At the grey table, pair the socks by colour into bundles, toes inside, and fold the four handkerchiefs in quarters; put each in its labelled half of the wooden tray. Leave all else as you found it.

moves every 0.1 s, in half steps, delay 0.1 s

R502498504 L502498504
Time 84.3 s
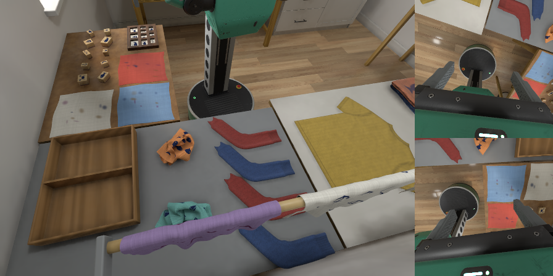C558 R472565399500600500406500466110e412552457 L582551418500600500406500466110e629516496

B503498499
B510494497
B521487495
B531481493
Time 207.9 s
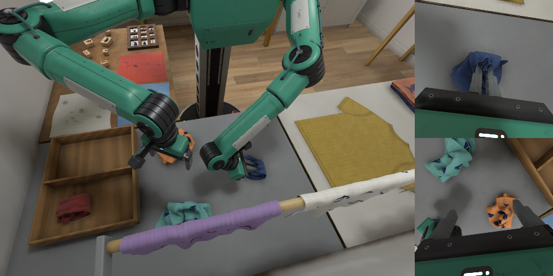C558 R479635312500600500407500536107e399568360 L553672322576565511514501401008e573589366

hold
hold
hold
L501500503500500500506
L499500502500500500523
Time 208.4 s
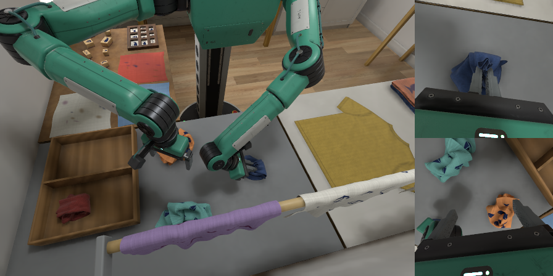C558 R479635312500600500407500536107e399568360 L553672322576564511513500401008e573589366

L499500502
L496498502499500502524
L496498502
L494496501500500500527
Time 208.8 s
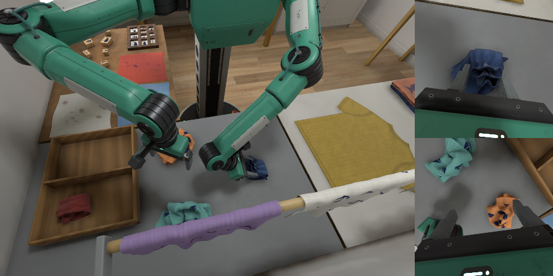C558 R479635312500600500407500536107e399568360 L552672321576564510513500401051e573589366

L493492503
L491488503500500500508
L492480502499500504500
L493472500499500509503
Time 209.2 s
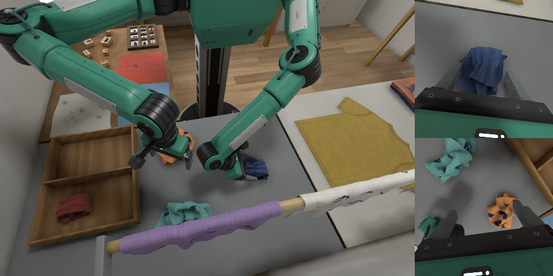C558 R479635312500600500407500536107e399568360 L550671321576564511514500401084e571589367

L494460498498502518500
L493448500496504527500
L496444499497504529500
L499446502498504530500
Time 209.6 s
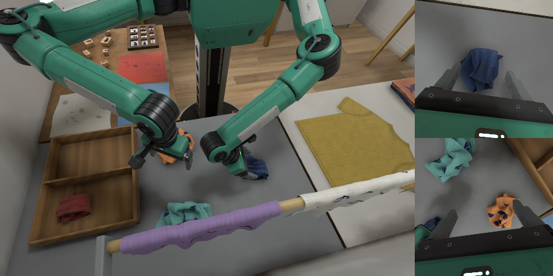C558 R479635312500600500407500536107e399568360 L548661321565576507511500401087e579580365

L507452505498508528500
L517454507499510526500
L529454510500514524500
L540454516500520524497
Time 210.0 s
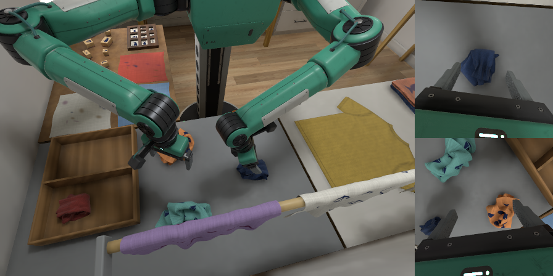C558 R479635312500600500407500536107e399568360 L550651321548588502504500400087e596570364

L550456520502524526500
L559458521503526524497
L563464524504528522500
L565470525505528521497
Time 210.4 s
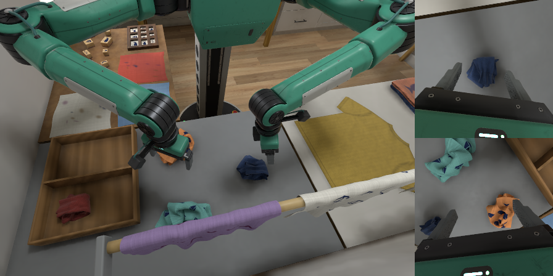C558 R479635312500600500407500536107e399568360 L562642326530595495485500401083e619562370

L565478525505528518500
L565486525506530516500
L562492526505528513500
L561496528505528511494
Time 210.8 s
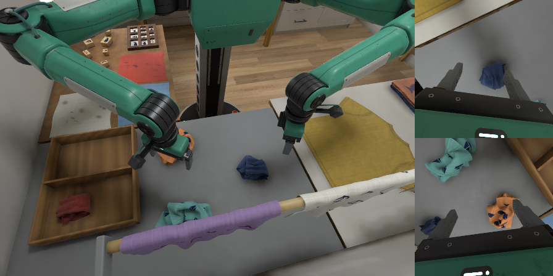C558 R479635312500600500407500536107e399568360 L575638332515599494462500407080e641560381

L564498530506528509500
L568500532508528510496
L569500533508530510500e559506555
L572498537507532507495e557504559
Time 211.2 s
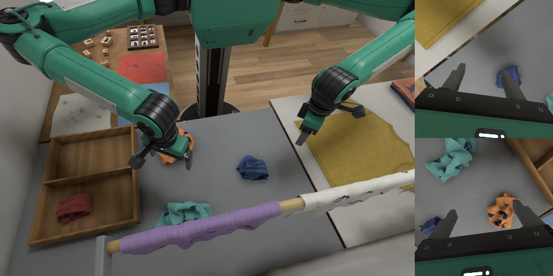C558 R479635312500600500407500536107e399568360 L589638338506600496443500418070e657562393

L575498539505532506500e555504565
L577500540505532503495
L579498540505534503500
L573498538503532502500
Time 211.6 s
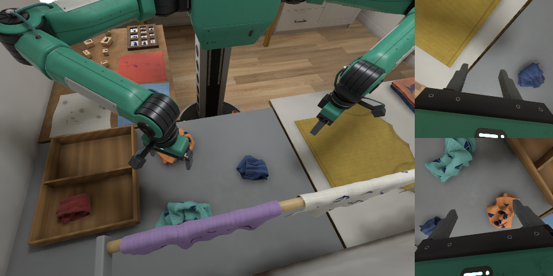C558 R479635312500600500407500536107e399569360 L604638346501600498426500432060e669563408

L545500526502518501500
L515498510503506499500
hold
hold
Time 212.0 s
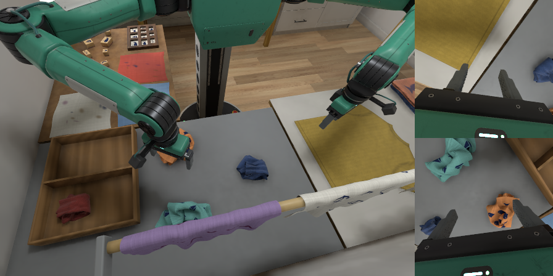C558 R479635312500600500407500536107e399568360 L614638351499600501417500444060e675564418

hold
hold
hold
hold
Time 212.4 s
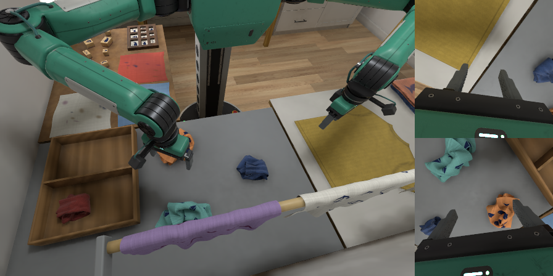C558 R479635312500600500407500536107e399568360 L614637351500600501417500444060e675564418

hold
R542506502501516503500e536492469
R587512504501530506500 L499498504
R604516504503534507500
R599518505502534504500
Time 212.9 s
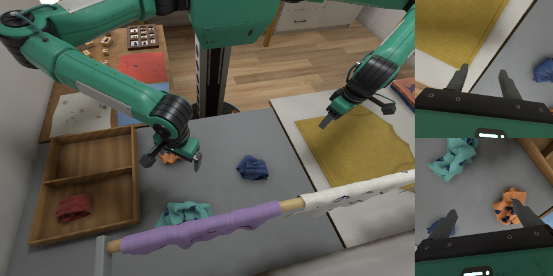C558 R489637313498600501412498547107e407567354 L613637351500600501417500444060e675563418

R595518507502534504500
R590520506502532504500
R589522508503530502500 L499498502
R588522510503530502500e586512467
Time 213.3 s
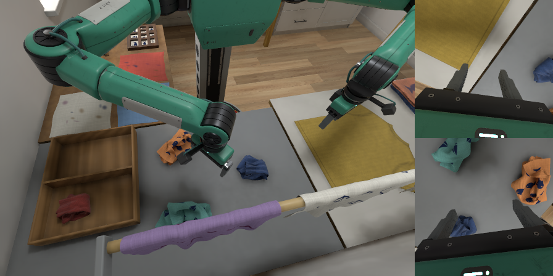C558 R510641314495600505427493568107e426570343 L614637351500600501417500444060e675563418

R587526511505530503500e588512471
R587526511505530503500
R590528513505530503500
R595532514505532503500
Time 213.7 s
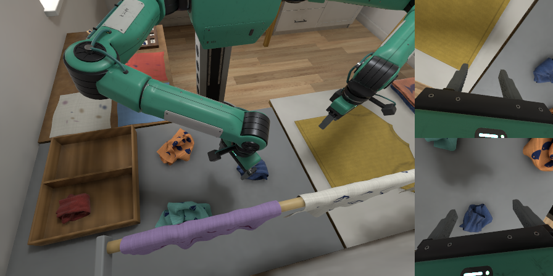C558 R530647316493599510445488583107e445573337 L614638351500600501417500444060e675563418

R596536515506532502500
R591536516506530502500
R575538515506526502500
R557540512504520501500
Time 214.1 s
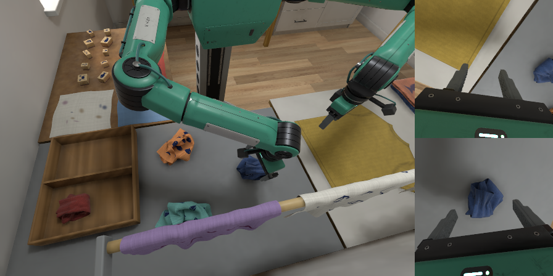C558 R549654320493598516464482592107e467580335 L614638351500600501417500444060e675563418

R534540507503512499500
R512542504
R501546503
R499548502498500499500
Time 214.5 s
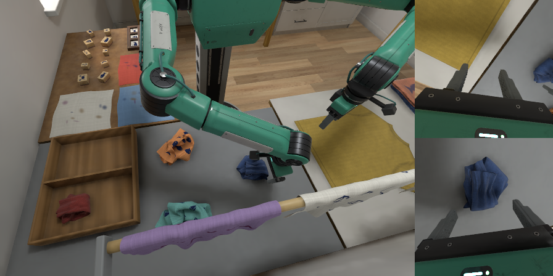C558 R560665322494598521477478595107e476587337 L614638351500600501417500444060e675563418

R497542501
R498532503
R496518509498500499500
R494508515497500498500
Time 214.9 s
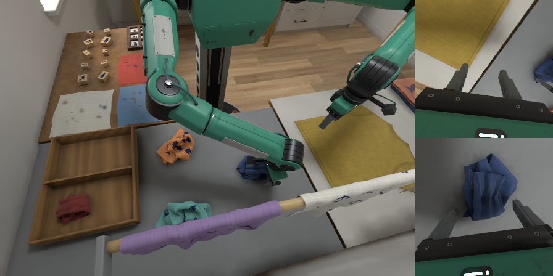C558 R560674322495598520477479595107e478592338 L614638351500600501417500444060e675563418

R493502517494500498500
R495502518491500499500
R495506514489500498500
R496510509485500497500
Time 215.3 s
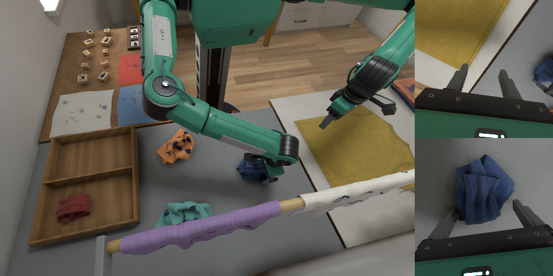C558 R560676325496599516477483596107e475592337 L614638351500600501417500444060e675563418

R497512505479500495500
R498514503477500494500e494492498
R498508503486500495500
hold
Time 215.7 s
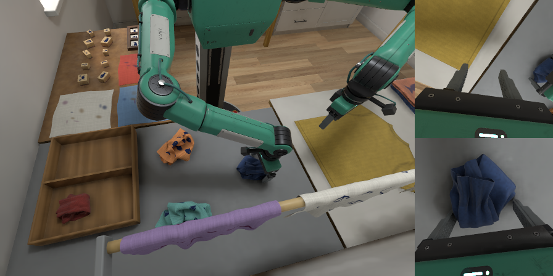C558 R559679327499600502477498597107e473591337 L614638351500600501417500444060e675563418

hold
hold
hold
hold
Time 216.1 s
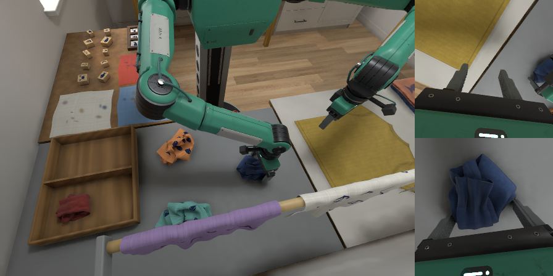C558 R559680327500600500477500597107e472590337 L614638351500600501417500444060e675563418

R496498499
hold
hold
hold
R497498501500500500494
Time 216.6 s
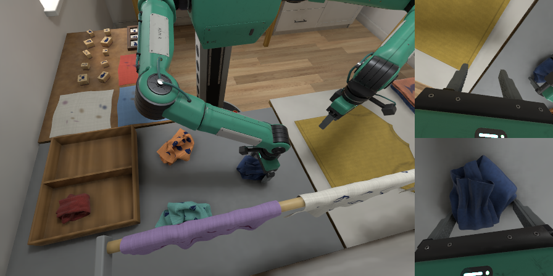C558 R559680326500600500477500597107e472590337 L614638351500600501417500444060e675563418

R496500499500500500484
R493500500
R493498500500500500490
R496498499500500500490
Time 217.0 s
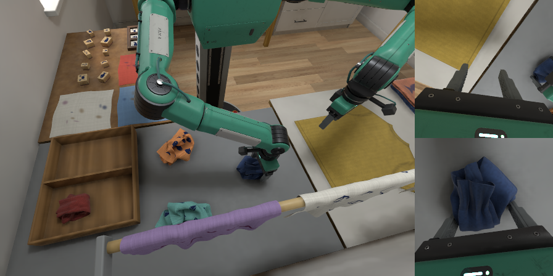C558 R558680326500600500477500597091e472590337 L614638351500600501417500444060e675563418

R496498499500500500497
hold
R497498501500500500490
R497498501500500500490
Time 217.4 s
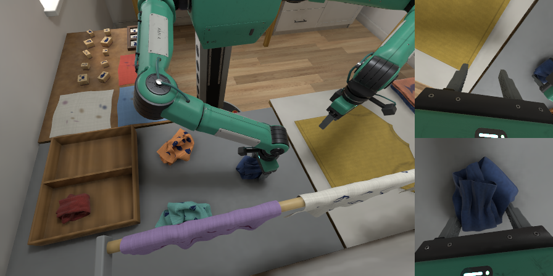C558 R558680326500600500477499597069e471590337 L614638351500600501417500444060e675563418

R497498501500500500497
hold
hold
hold
R499498502498500499490
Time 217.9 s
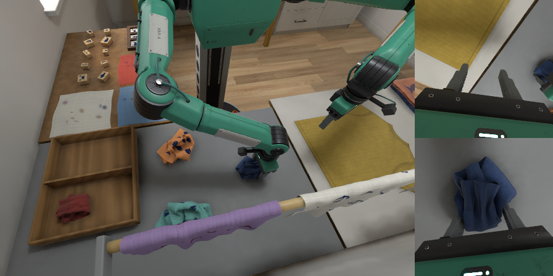C558 R558680325500600501477499597065e471590337 L614638351500600501417500444060e675563418

R499498502498500499490
hold
R497498501
R497498501500500500494
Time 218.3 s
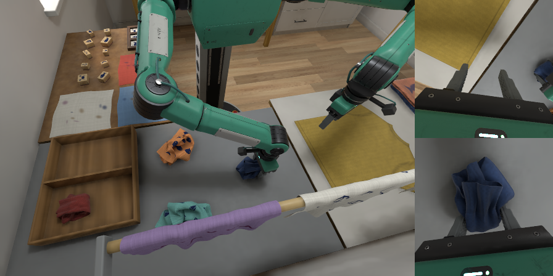C558 R558680326500600500477500597056e471590337 L614638351500600501417500444060e675563418

hold
hold
R496498502500500500490
R496498502500500500490
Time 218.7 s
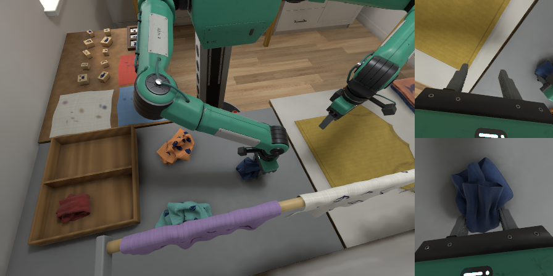C558 R558680325500600500477500597050e471590337 L614638351500600501417500444060e675563418

hold
R499498502
R499498502500500500490
hold
